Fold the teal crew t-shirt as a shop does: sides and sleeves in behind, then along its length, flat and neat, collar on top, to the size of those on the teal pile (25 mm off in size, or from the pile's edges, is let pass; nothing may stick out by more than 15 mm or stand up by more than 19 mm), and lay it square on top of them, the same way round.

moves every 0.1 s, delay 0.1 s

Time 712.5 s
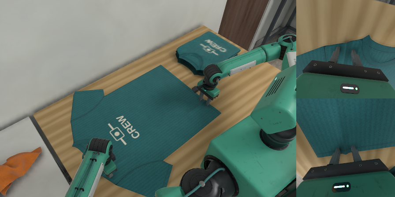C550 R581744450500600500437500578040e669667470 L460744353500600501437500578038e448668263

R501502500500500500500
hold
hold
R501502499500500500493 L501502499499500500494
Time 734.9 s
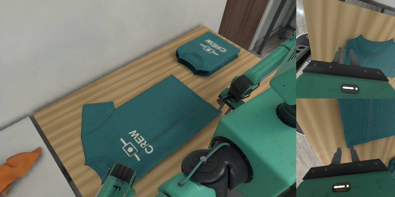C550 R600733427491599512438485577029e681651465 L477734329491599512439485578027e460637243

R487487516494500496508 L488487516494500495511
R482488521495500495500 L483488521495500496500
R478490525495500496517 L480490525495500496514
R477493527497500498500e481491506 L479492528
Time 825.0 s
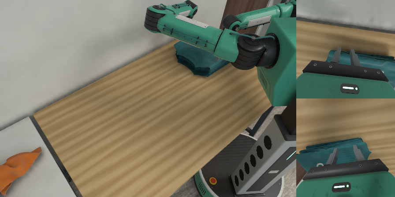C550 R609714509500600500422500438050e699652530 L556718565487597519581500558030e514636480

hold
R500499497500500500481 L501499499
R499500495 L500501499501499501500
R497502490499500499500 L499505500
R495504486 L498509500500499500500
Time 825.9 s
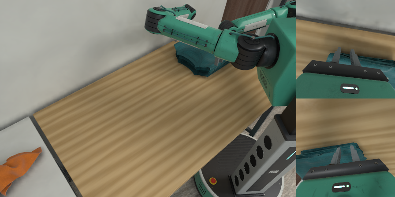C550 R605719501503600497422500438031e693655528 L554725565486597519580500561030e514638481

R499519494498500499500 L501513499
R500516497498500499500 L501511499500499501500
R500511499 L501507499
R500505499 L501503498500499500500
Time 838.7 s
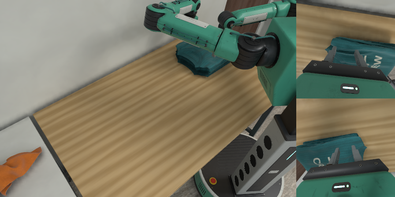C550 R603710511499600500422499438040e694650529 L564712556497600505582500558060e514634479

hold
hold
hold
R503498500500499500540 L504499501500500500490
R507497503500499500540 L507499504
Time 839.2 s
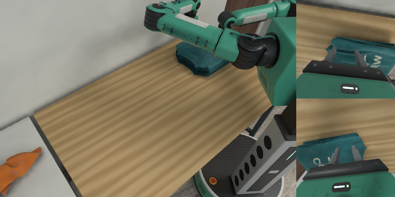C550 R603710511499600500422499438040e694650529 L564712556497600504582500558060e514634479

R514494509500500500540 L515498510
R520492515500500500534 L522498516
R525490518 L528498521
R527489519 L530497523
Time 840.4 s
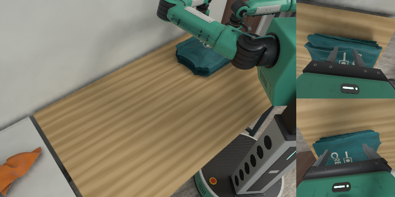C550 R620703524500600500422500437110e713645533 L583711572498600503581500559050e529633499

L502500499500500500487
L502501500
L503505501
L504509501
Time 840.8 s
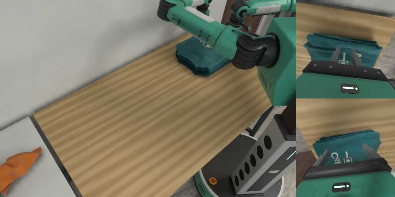C550 R621703525500600500422500437110e713645533 L584711572498600503581500559037e529634499

L503513501
L502516501
L502518500
L502518500
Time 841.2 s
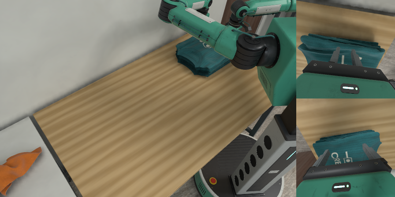C550 R621703525500600500422500437110e713645533 L585718573498600503581500559037e530637500

L502517501500499500500e507508507
L501517501e507507507
L500514501
L499511501
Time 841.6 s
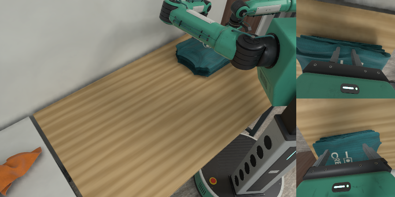C550 R621703524500600500422500437110e713645533 L585727574498600503581500559037e532640502

L499507500
L499504499500500500500
L499504500
hold
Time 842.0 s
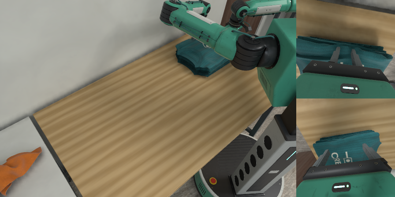C550 R621703524500600500422500437110e713645533 L585728574498600503581500559037e532641503

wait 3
R501499500
hold
hold
L499503499
L499502499
L499499499
L500495499
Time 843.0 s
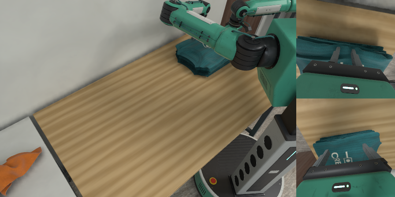C550 R621703524500600500422500437110e713646533 L585728574498600503581500559037e532642503

L500489499
L501482499
L502477500
L505475501
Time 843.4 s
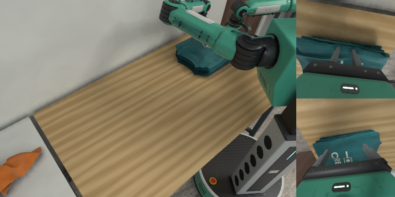C550 R620703525500600500422500437110e713646533 L584724574498600503581500559037e532640502

L509476504e506488505
L513479507
L516483510
L520489511
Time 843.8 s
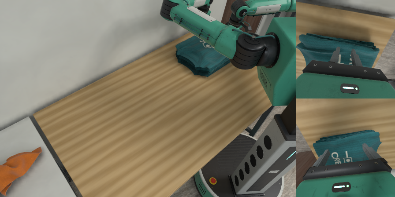C550 R621703525500600500422500437110e713645533 L588714576498600503581500559037e533635503

L522493513
L522498513
L521504512
L520508512
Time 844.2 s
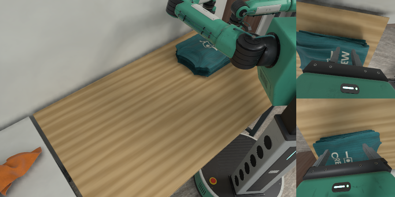C550 R621703525500600500422500437110e713645533 L596711582498600502581500559037e541635509

L517513511
L514517509e518510512
L509521505e515510509
Re500503500 L506521503
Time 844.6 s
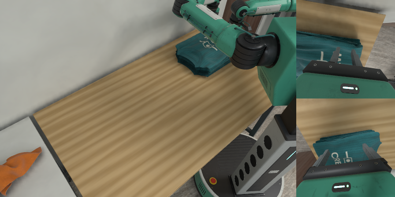C550 R621703525500600500422500437110e713645533 L603716587498600502581500559037e549638515

L502520502
L500518502
L499512502
L499509500
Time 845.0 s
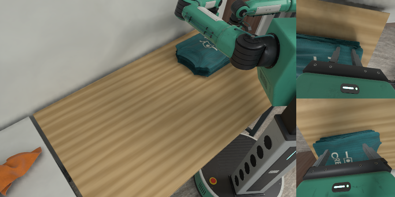C550 R621703525500600500422500437110e712645533 L605727589498600503580500559037e552644516

L500504500
L500504500
L499504500
hold
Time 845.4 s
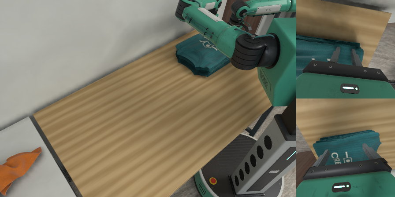C550 R621703524500600500422500437110e712645533 L604728589498600503581500559037e552645516

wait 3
L500503499
L500501499
L499495500e502496501
L500489500e501491500
L500481499
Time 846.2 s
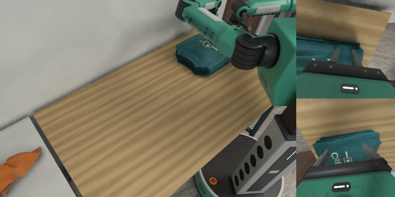C550 R621703525500600500422500437110e712645533 L604727589498600502581500559037e552644516

L501475497
L501472497
L500472497500500500540
L499474495500500500540
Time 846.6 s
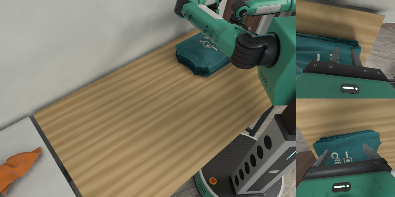C550 R621703525500600500422500437110e712645533 L604720589498600503581500559037e550639515

L499475494500500500540
L498479493500500500540
L498484493500500500527e497492498
L499491495e500495500
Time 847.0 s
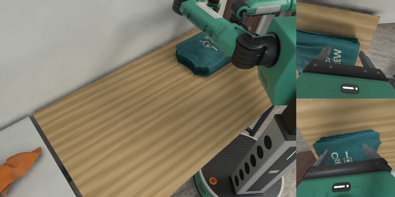C550 R621703525500600500422500437110e712645533 L603708587498600503581500559105e547634513

L500495497e502497501
Le502499501
hold
L501499498
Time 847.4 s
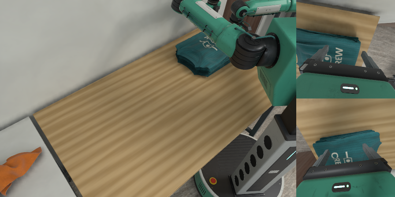C550 R621703525500600500422500437110e713645533 L602706586498600503581500559110e546632513

hold
hold
R502498499 L500498496
R505496500 L497497491
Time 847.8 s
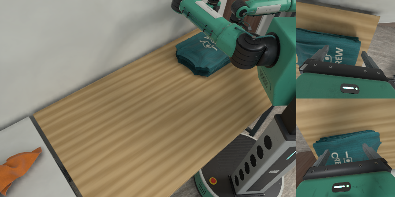C550 R621703525500600500422500437110e713645533 L602706586498600503581500559110e546632513

R509491500 L491495481499499500500
R513487500501501499500 L486492470
R516484501 L482490463499499499500
R517482501500500500500 L480490460499498499500
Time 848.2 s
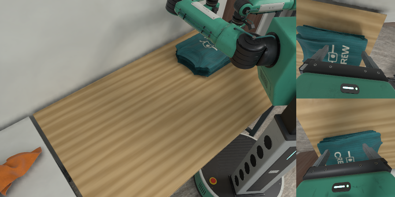C550 R625699525500600501422501438110e715643534 L597703576498600502580500560110e539631508

R518483501 L481491462498498499500e473495474
R516486501 L484492467e478496477
R511490501 L490494477499499500500e486499485
R506494500e504502500 L495496487499499500500e494499493
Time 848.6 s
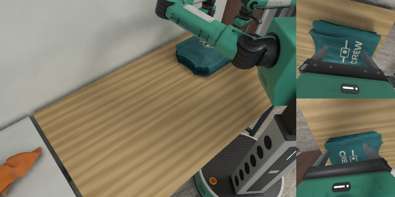C550 R631693526500600501422500437110e723639534 L589700561500600501579500562110e526629496

R503498500
L500499498
hold
hold
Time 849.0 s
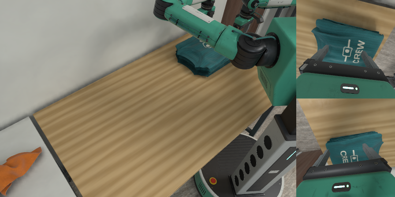C550 R632692526500600500422500437110e724640534 L588700559500600500578500562110e524628493

hold
hold
R502499499 L501498499
R503498499 L500497496
R506496499 L498495491
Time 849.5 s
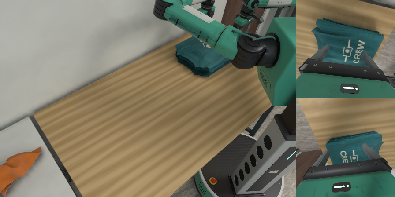C550 R632692526500600500422500437110e724640534 L588699559500600500578500562110e524628493

R509494499 L496492485
R514492499 L493488476
R519490499 L491486468
R523489499 L491485462
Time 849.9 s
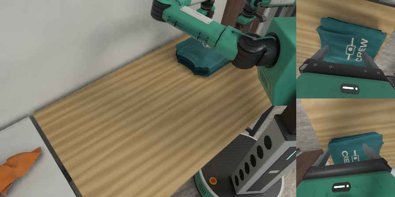C550 R636690526500600500422501437110e728639534 L586696553500600500578500562110e520628488

R525489499 L491484459e482495470
R526490499 L491484457
R527490498 L492484456
R527490498 L493485455
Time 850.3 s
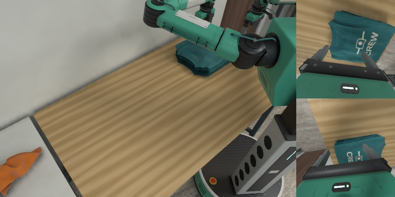C550 R645686526500600501422500437110e738637533 L581691538500600500578500562110e512626474

R527491498 L494486455
R527492498 L495487455
R526493498 L495488455
R524494498 L496489459
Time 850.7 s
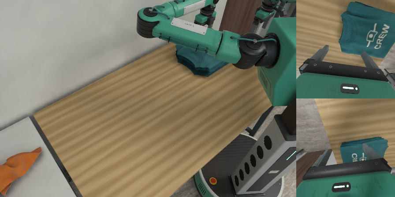C550 R658682525500600501422500437110e749635531 L577684517500600500578500562110e505629459

R522494498 L496490463499500499500
R518495499 L498492471
R513497499 L499494479
R508499499 L500496488
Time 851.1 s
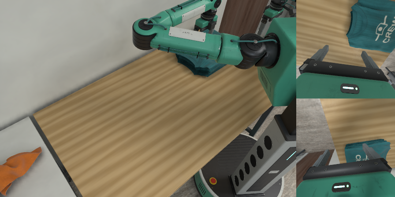C550 R667680525500600501422501437110e758635528 L575680501501600500578499562110e501632445

R504499499 L500498494
R502499499
hold
hold
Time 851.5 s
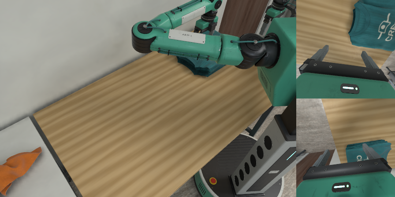C550 R669679525500600500422501437110e760635527 L575680498501600500578500562110e501633442

hold
hold
hold
hold
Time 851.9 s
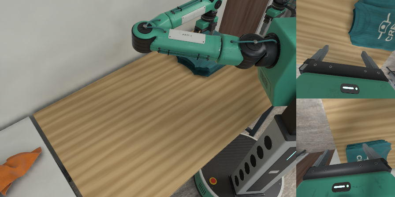C550 R669679525500600500422501437110e760635527 L575679498501600500578500562110e501633443

hold
hold
hold
hold
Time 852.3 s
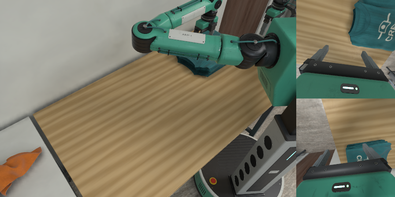C550 R669679525500600500422501437110e760635527 L575680498501600500578500562110e501633443

done
